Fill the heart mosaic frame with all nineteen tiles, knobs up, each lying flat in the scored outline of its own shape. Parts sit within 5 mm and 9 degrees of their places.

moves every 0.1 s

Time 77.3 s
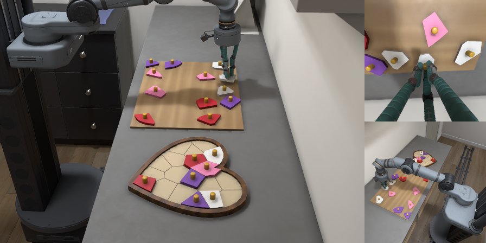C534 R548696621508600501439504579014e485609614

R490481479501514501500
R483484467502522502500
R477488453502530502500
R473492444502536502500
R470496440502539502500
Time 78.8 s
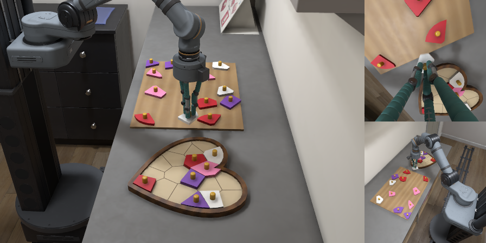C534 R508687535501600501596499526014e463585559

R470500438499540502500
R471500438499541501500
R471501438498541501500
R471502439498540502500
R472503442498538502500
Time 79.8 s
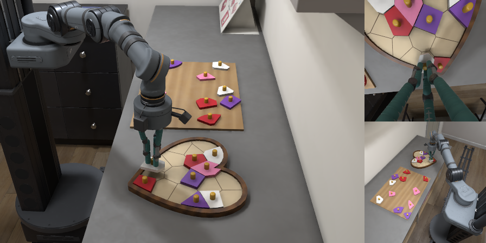C534 R481692479497600500553502415014e449609525

R500506499
R501503500
hold
R500500500
hold
R500500500
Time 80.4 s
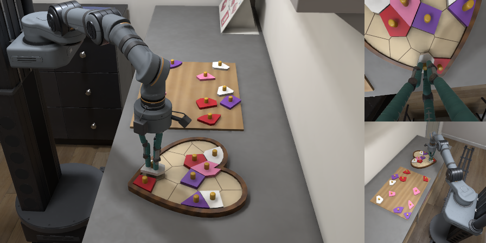C534 R481694478497600500553502415014e449610525

R500503500500501500500
R499506500
R499508500500501499500
R500509500
R499507500
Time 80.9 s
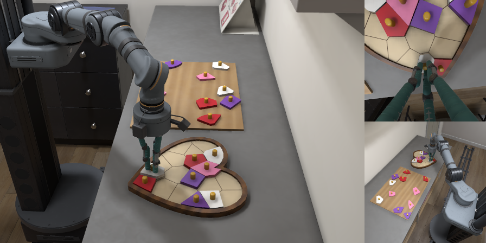C534 R481697479498600500551501414014e449611525

R499505499
hold
hold
hold
R500500500500500500513
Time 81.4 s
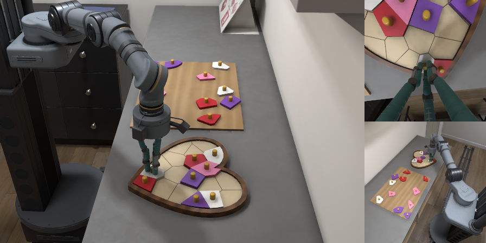C534 R481698478498600500551501414014e449611525

hold
hold
hold
hold
R500496500
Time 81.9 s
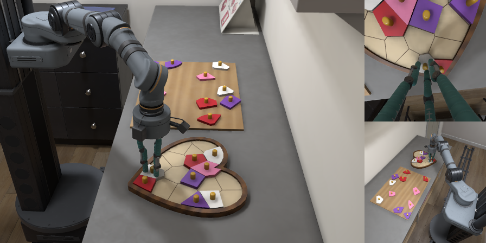C534 R481698478498600500551501414027e449611525

R500492501
R499487504
R499484509501499500500
R500485521501496500500
R499488534500494500500
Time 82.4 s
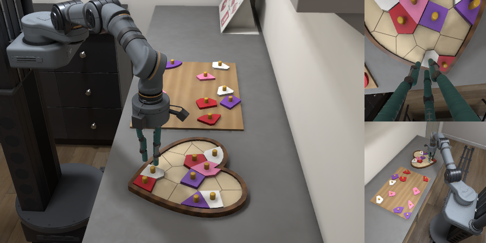C534 R481691485498600501555501416027e449603529

R499491548500493500500
R498493557500492501500
R496497562501491501500
R496499564501490501500
R497500564501490501500
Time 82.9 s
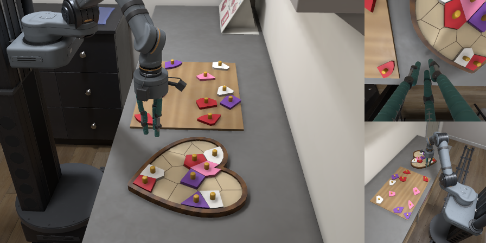C534 R479689513499600499566500425027e450582552

R497500565501491501500
R496500564501491500500
R497500564501490500500
R497500564502490501500
R497500564501490501500
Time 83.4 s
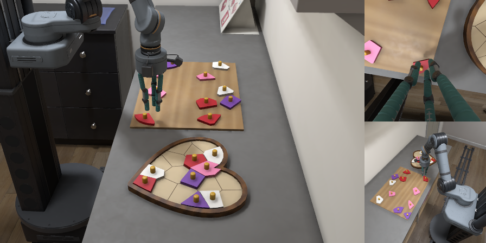C534 R477689551499600500580500440027e450571576

R497500563501491501500
R497500563501491500500
R497500563501490500500
R497500563501490500500
R497500563501491500500
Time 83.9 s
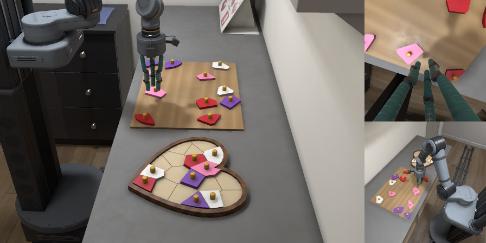C534 R475689586500600500590500456027e448565599

R497500563501491500500
R498501563501490500500
R498502563501490500500
R497503561500491500500
R497504558500491500500
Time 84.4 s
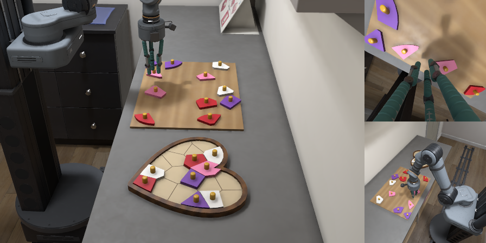C534 R473690620500600499596500473027e445564623

R498506550501492500500
R499506540501494500500
R500505525501496500500
R500503513
R500502504
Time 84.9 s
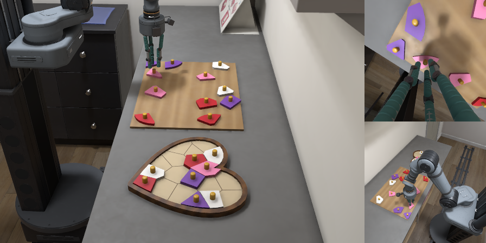C534 R472692636500600500598500481027e445566635

hold
R500500500
hold
R500501500
R500505499
R501510499500499499500
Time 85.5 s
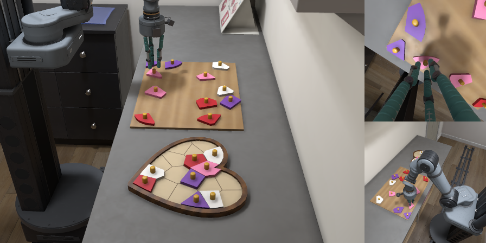C534 R472693636500600500598500480027e446567635

R501514500
R500514501500500500481
R500510500
R500505500
hold
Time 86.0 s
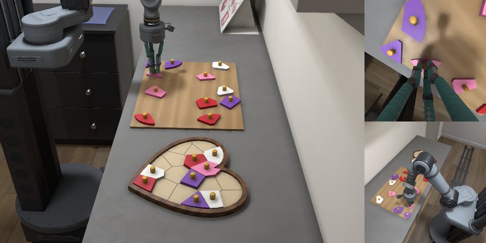C534 R473699636500600500598500481015e451571635

R500501500
hold
hold
R500495500
R500489499
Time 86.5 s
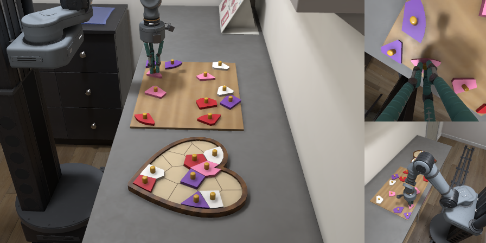C534 R473699636501600501598500481014e450570635

R501483496500499500500
R501479491500497500500
R504480480500493500500
R507484467500488500500
R510489454500484501500
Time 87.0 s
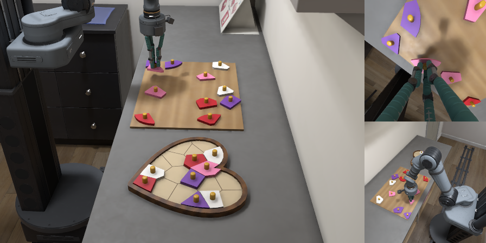C534 R474689630501600500599499489014e444564629

R512493445500481501500
R513497440500479500500
R514499439500478499500
R513500439499477499500
R513500439499477500500
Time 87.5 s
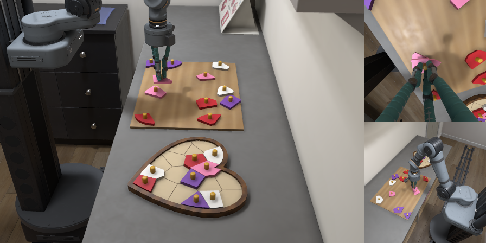C534 R481687599501600501596499527014e450564606

R514501438499478500500
R514501438500478499500
R513500438500478499500
R513500438499478499500
R513500439499477499500
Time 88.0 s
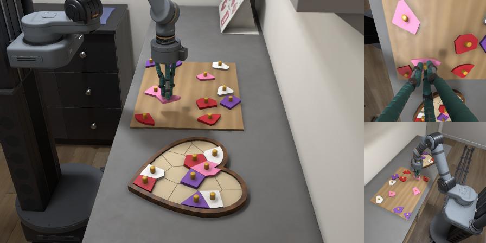C534 R490687561501600501574499567014e455570582

R514500439499477500500
R514500438500478500500
R513501438500478499500
R513502440499478498500
R513504442499479499500
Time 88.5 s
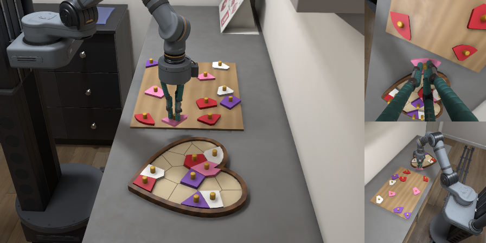C534 R496687531500600501544499590014e458581558

R512506451499482499500
R510509460499486499500
R506510475499491499500
R504511488499495499500
R503509496
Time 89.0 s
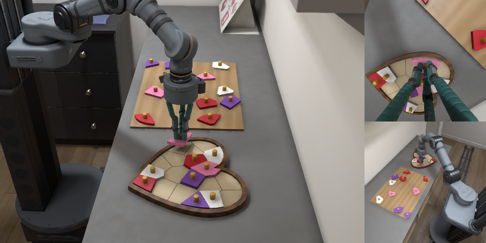C534 R501692510500600500518500598014e460595545

R501506499
R500503499
hold
R500500500
hold
hold
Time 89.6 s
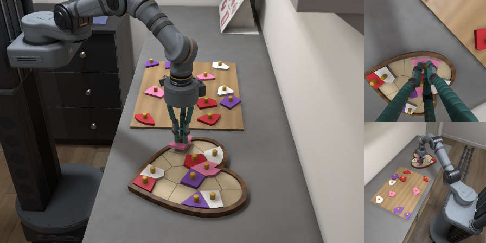C534 R502694509500600500518500598014e461596545

R500502500500500499500
R500505500499501499500
R500508500
R500509501
R500507500
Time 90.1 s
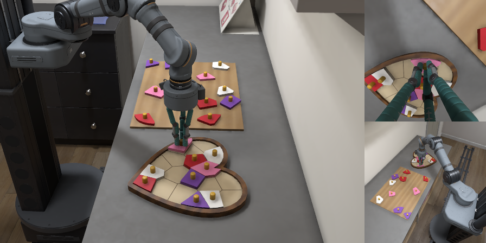C534 R502697509501600499519501598014e461596545

R499505501
hold
hold
hold
R500500500500499500513
hold
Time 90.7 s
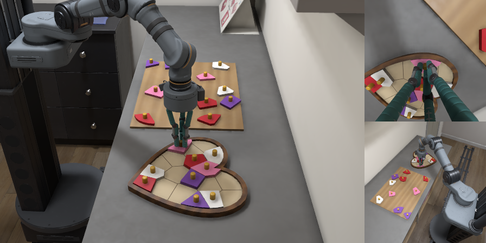C534 R501698510501600499518501598014e461597545

R500500500500500500500
hold
hold
hold
hold
R500496500
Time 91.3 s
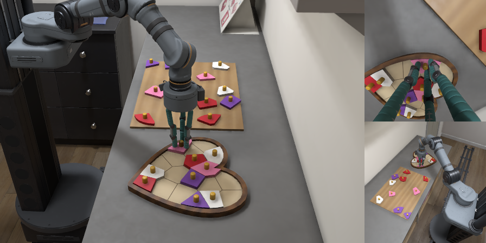C534 R501698510501600499518501598027e461597545

R500492500
R501487503
R502485509500502500500
R505485522500504500500
R507487535500506500500
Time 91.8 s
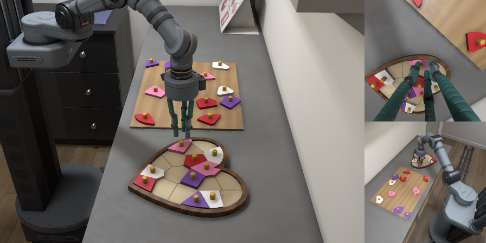C534 R502691514502600499521501598027e461591549

R510491548500508500500
R513494558501510501500
R514497563501510501500
R513499564500510500500
R513500564500511500500
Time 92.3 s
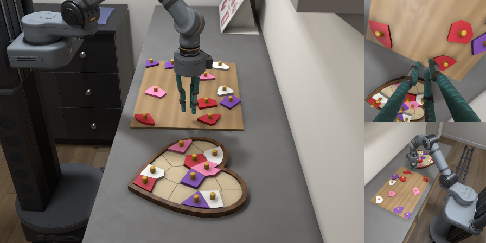C534 R509689545502600499538500592027e465582570

R514500564501511501500
R514500565501511501500
R514500565501511500500
R513500565501511500500
R514500564500511500500
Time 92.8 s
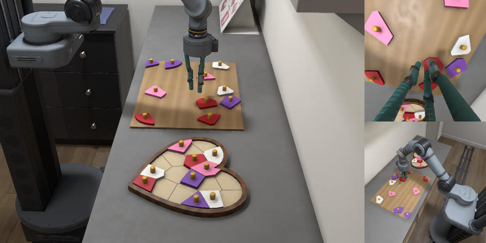C534 R516689585501600500558500581027e469580593

R514501564500511500500
R514502564501511500500
R513503563501511500500
R513505560501510500500
R512506551500509500500
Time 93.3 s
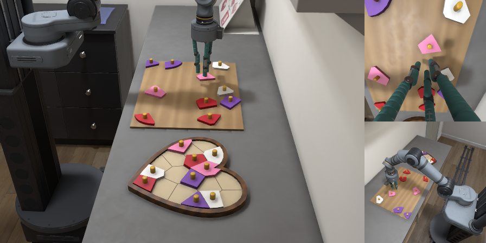C534 R523690619500600500574500568027e473584616

R509506540500507500500
R505505525501504499500
R503503513501502499500
R502501505
hold
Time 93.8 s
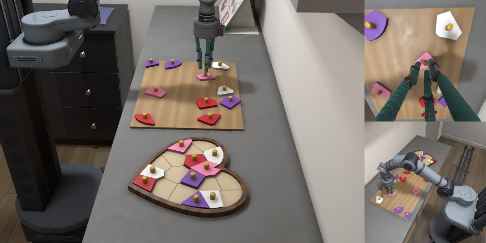C534 R525692629501600500577499563027e475588624

hold
hold
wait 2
R500500499
hold
hold
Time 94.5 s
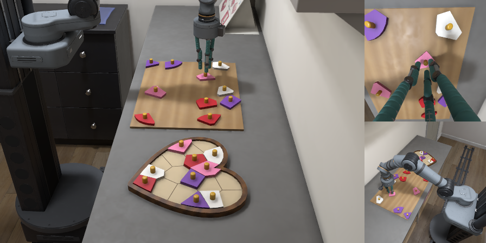C534 R525692629501600500577499563027e475588624

hold
R501506500
R501511500
R501515500
R501515500500500500481
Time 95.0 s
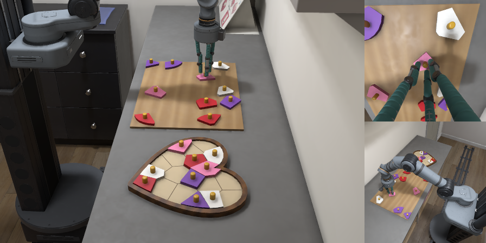C534 R526697629501600500577499563027e476590624

R500510500
R500505500
hold
hold
hold
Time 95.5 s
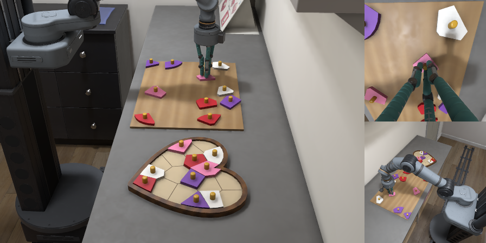C534 R526699629501600500577499563014e477592624

R500495500
R500489500
R499483497500499500500
R497479492500497501500
R494480480500492501500
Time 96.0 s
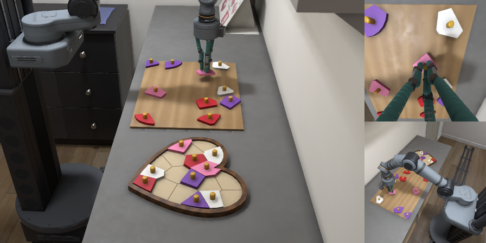C534 R525692627501600500576499565014e475588622

R490484467500487500500
R486489454500482500500
R483492446500478501500
R482496441500477501500
R482499439500476501500
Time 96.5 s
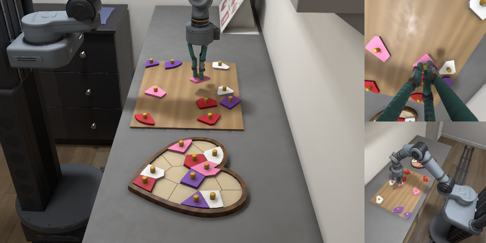C534 R517687598501600500545499589014e470579606

R482500440500475501500
R482500440500475500500
R481500440500475500500
R481500440500475500500
R482500439499475500500
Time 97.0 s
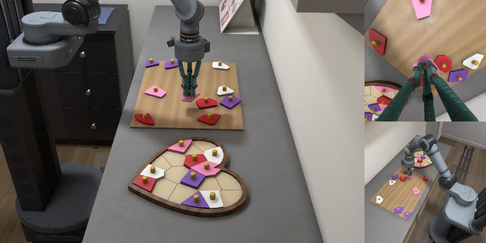C534 R507687565501600501499499600014e465576583

R482500439499475500500
R482500440500475500500
R482500440500475500500
R482500439499476500500
R482500440499476500500
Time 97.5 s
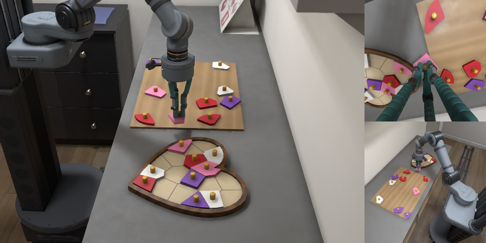C534 R499687535500600500459500591014e458579560

R482500440499475500500
R482501440500475500500
R483502440500475500500
R483504443499477499500
R486506452499480499500
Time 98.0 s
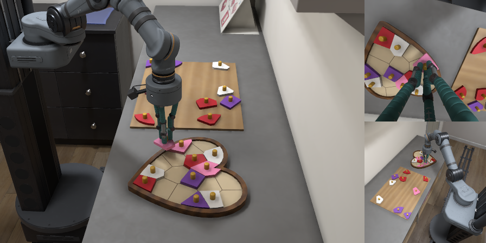C534 R488688499500600500420500560014e451588538

R489508462499484499500
R493511476499490500500
R497512487499495500500
R500509495
R500506499
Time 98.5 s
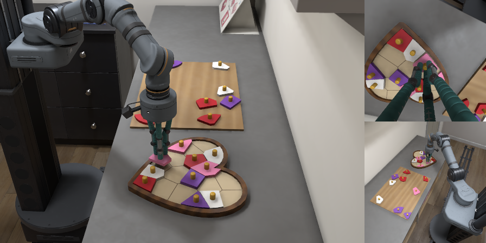C534 R486693490500600500413501549014e449596530

R499503500500500500500
R500501500
hold
hold
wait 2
R500503500501499500500
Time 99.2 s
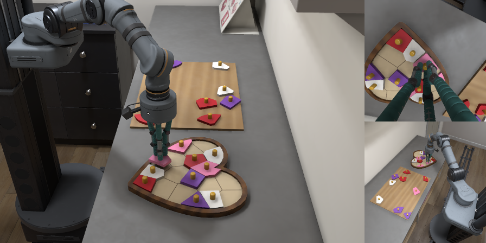C534 R486694490501600500413501549014e449597530

R501506500501498500500
R501508500
R501508500
R499507500
R499505500
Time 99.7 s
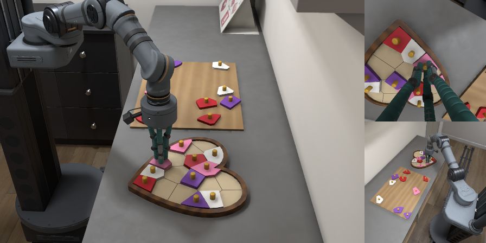C534 R486698490500600501412500547014e450599529

hold
hold
R500500500
hold
R500500500501500500513
hold
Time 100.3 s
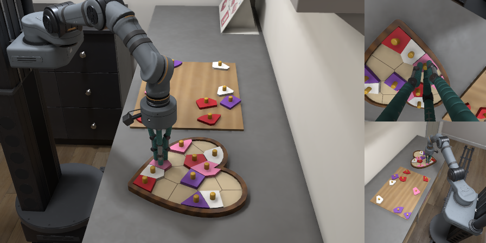C534 R486698490500600501412500547017e450600529

hold
hold
hold
R500496500
R500492501
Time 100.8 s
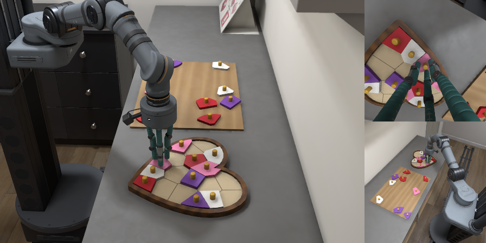C534 R486697490501600501412500547027e450600529

R500487504
R500485510500501500500
R501486522500503500500
R501488536500505501500
R502490550500507501500
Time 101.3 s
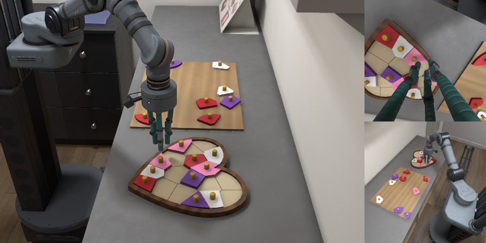C534 R486690502501600501415500552027e449589535

R503494560500508501500
R502497566500509501500
R502499568501509501500
R502500568501509501500
R502500567501509501500
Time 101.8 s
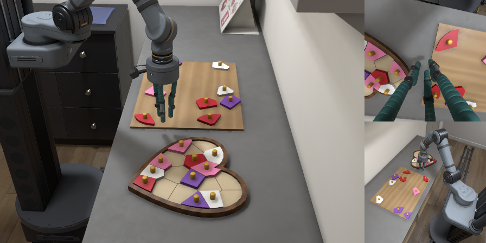C534 R488689538501600500425500566027e452574558

R502500567501510500500
R501500567501510500500
R502499567501509501500
R503499567500509501500
R503500567500509501500
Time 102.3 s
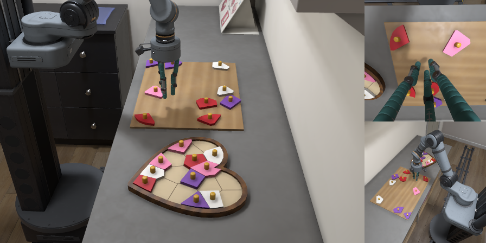C534 R489689575501600500438500578027e455567582

R502500567501509500500
R502500567501509500500
R503500567501510500500
R503500567501510500500
R503500567500509500500e501502550
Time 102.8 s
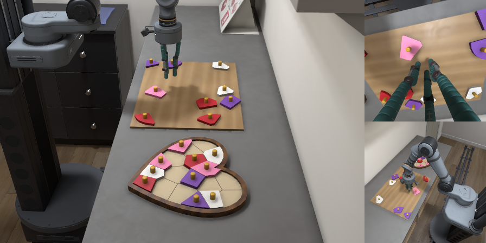C534 R489689608501600501451500587027e456566608

R503500566500509500500e500504550
R503501567501509500500
R503503565501509500500
R502505561501509500500
R502506553500507500500
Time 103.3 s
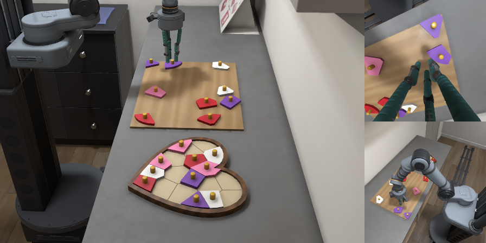C534 R490690647500600500468500595027e456569634

R502506543500506500500
R502505527501504500500
R501504513501502499500
R500502504
hold
